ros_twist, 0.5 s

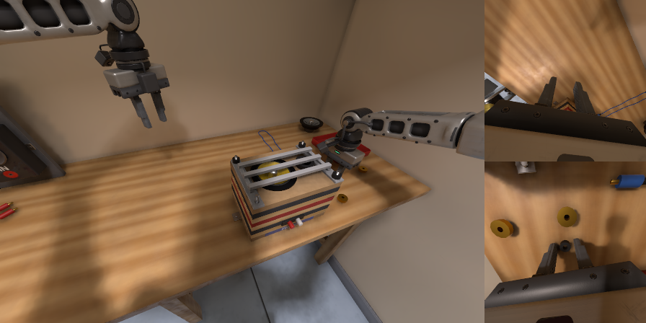R 543 -322 894, 0 0 -100, 88 48 0, 33. L 520 229 1115, 0 0 -100, 83 -56 0, 34. Base. Head 0 40. Camera 125 0 1304, 77 0 -64, 0 -100 0

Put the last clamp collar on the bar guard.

right_twist: {linear: {x: 0.000, y: 0.000, z: 0.000}, angular: {x: 0.02, y: 0.00, z: 0.00}}
right_gripper: {position: 0.000}
left_twist: {linear: {x: 0.000, y: 0.000, z: 0.000}, angular: {x: 0.00, y: 0.00, z: 0.00}}
left_gripper: {position: 0.034}
cmd_vel: {linear: {x: 0.000, y: 0.000}, angular: {z: 0.000}}
head: {pan: 0.00, tilt: 0.00}
